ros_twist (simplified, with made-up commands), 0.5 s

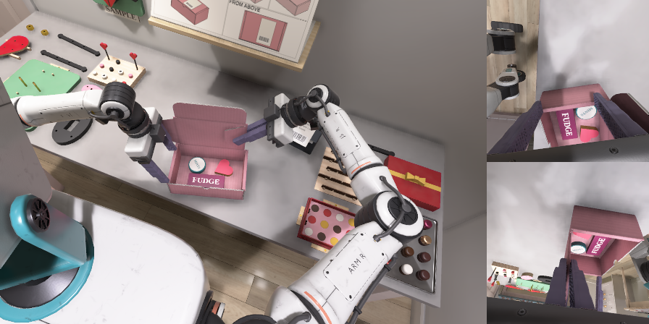R 520 -78 931, -18 68 -71, -97 -25 0, 7. L 403 93 880, 6 -23 -97, 97 24 0, 94. Base. Camera 76 -191 1601, 49 10 -87, 31 -95 7

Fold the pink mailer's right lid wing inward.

right_twist: {linear: {x: 0.000, y: 0.000, z: 0.000}, angular: {x: 0.00, y: 0.00, z: 0.00}}
right_gripper: {position: 0.024}
left_twist: {linear: {x: -0.002, y: 0.043, z: 0.061}, angular: {x: -0.24, y: -0.06, z: -0.01}}
left_gripper: {position: 0.054}
cmd_vel: {linear: {x: 0.000, y: 0.000}, angular: {z: 0.000}}
